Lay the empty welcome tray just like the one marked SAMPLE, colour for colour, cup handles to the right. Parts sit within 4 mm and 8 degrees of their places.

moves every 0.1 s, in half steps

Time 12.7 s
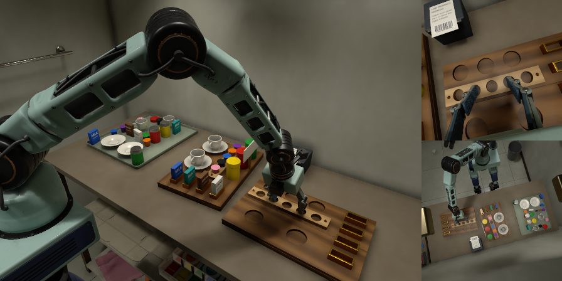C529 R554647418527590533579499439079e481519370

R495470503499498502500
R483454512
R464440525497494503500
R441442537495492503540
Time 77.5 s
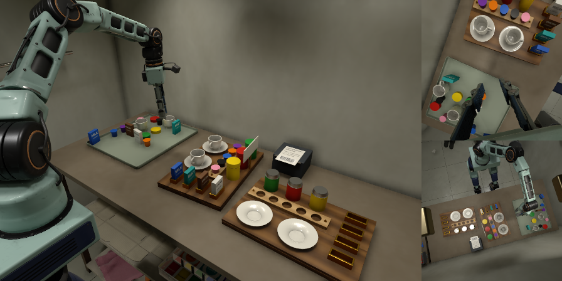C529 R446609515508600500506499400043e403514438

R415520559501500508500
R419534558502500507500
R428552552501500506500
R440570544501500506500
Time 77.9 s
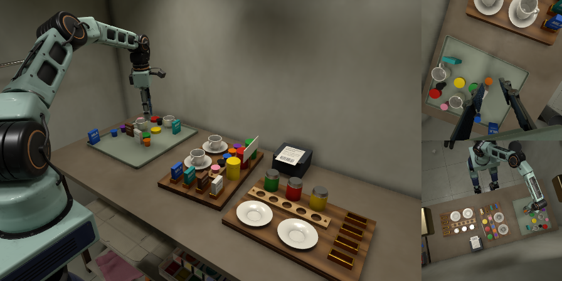C529 R429618527503600499505499400043e400526445

R456580531
R475578518502500504500
R487564510
R496548505
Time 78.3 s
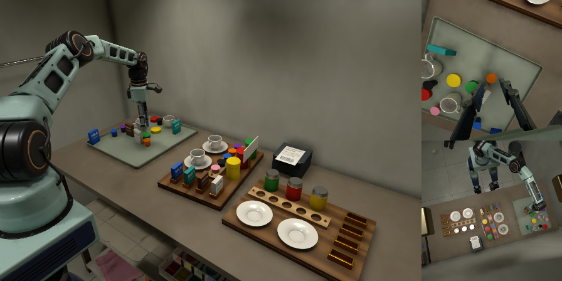C529 R424634530501600499505499400043e400537449

R499524502
R501508498
R501502498
hold
hold
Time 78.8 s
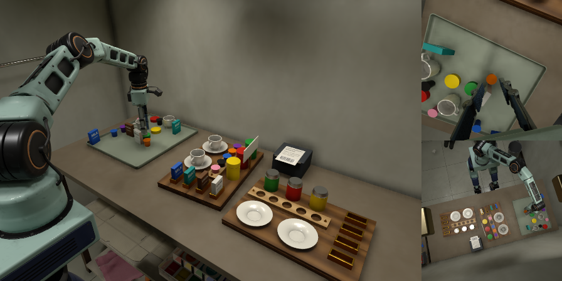C529 R424636530501600500505500400043e400539449

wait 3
R500510500
R500522500
R502536501
R502542501
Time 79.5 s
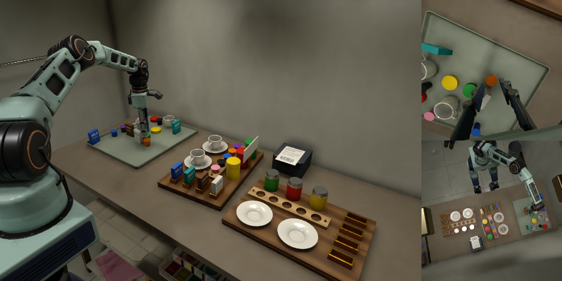C529 R424640530501600500505500400043e401541450

R500540500
R500536500
R502524501
R500516500
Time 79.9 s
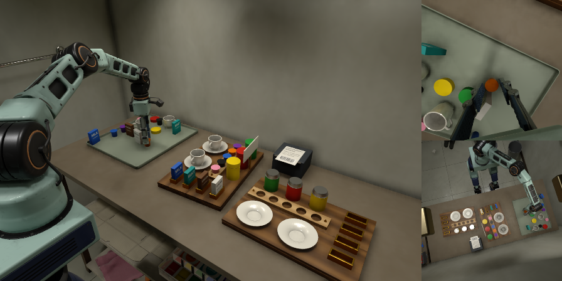C529 R424648530501600500505500400043e401546451

R500506500
R500504500
hold
hold
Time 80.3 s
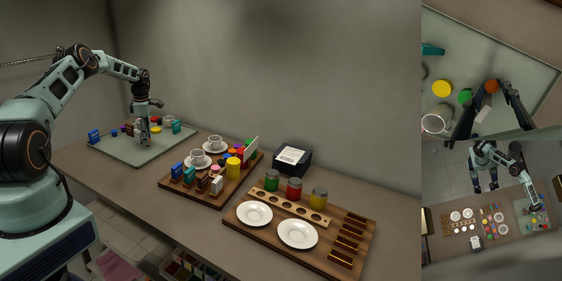C529 R424649530501600500505500400043e401546451

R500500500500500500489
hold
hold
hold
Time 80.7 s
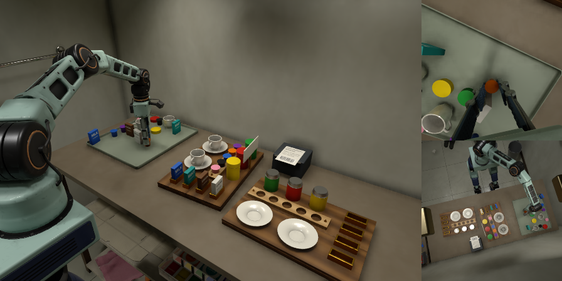C529 R424649530501600500505500400034e401546451

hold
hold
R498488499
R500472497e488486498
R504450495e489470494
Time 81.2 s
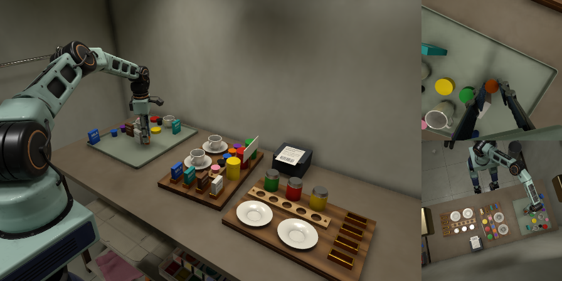C529 R425645530501600500505500400034e400545451

R508432494500498500500
R520416482
R533410470498498499500
R548418457498496499500
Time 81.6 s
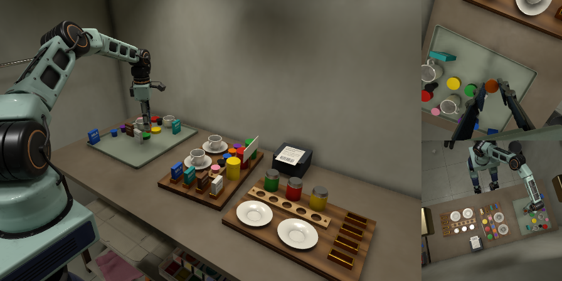C529 R430627525501600500507500400034e400531447

R562432447500494500500
R574452439500494500500
R577468434497494500500
R583484431497494500500
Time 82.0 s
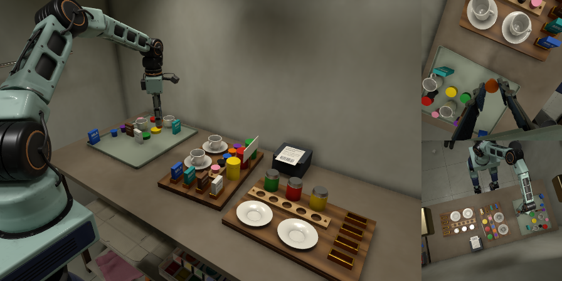C529 R446617512501600500512500401034e405517440

R583494431500492500500
R583498428500492500500
R583498428498494499500e532478480
R583500431498494499500e532484483
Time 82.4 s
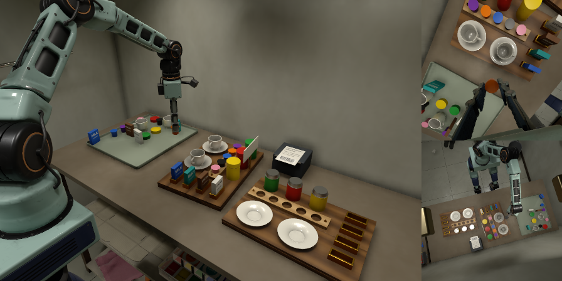C529 R464616496501600500517500401034e412509434

R582500432498494499500
R584500429498494499500
R583500431500492500500
R584500429500492500500
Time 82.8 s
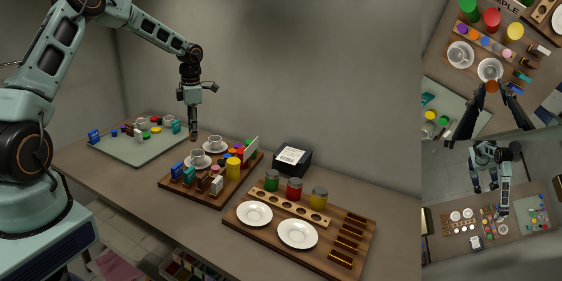C529 R482616480501600500523500403034e422506429

R584500429498494499500
R585500428498494499500
R584500429500494500500
R583500431500494500500
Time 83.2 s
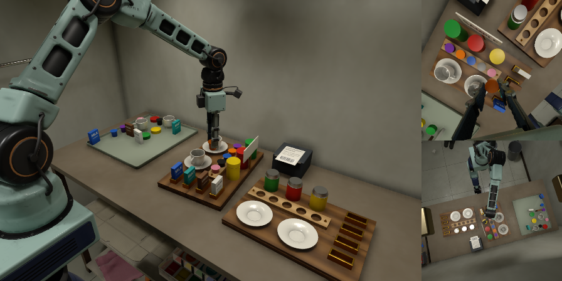C529 R501616465501600500527500404034e433505424

R586500431498494499500e548508483
R586500431498492499500e548512483
R584500429500492500500e552514478
R584502429500494500500
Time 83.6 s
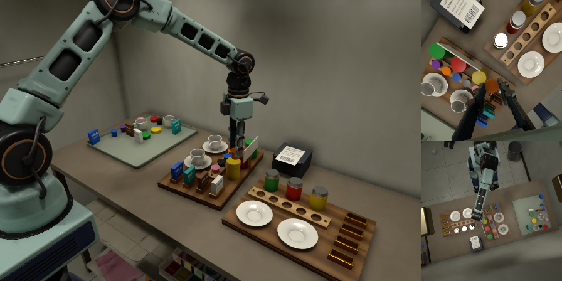C529 R519617449500600499532499405034e444507419

R583506431500494497500
R583516431500494497500
R580526434500494500500
R575544440500494500500
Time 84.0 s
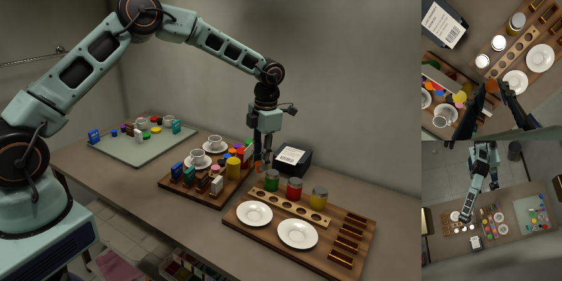C529 R537621434500600499537499407034e457513414

R564560447500494497500
R546570460500496497500
R529570477
R513556490500500500500
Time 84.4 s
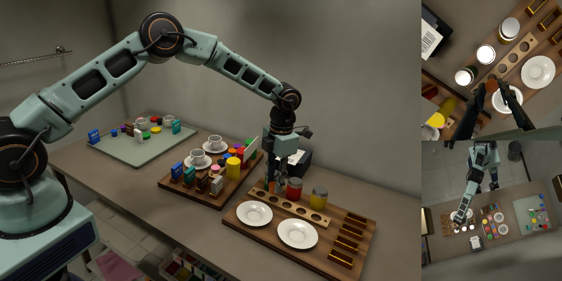C529 R546636426501600499539499408034e468524411

R504534498
R500516500
hold
hold
hold
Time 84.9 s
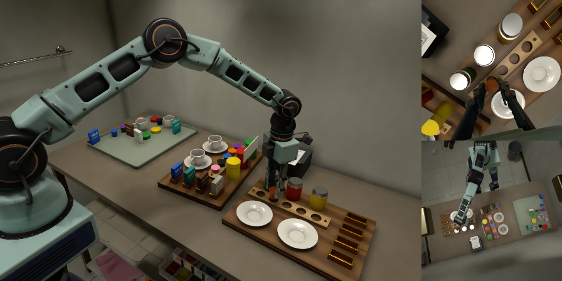C529 R546639426501600499539499408034e469527411

hold
R502506501
R504512501
R503520500
R502524501
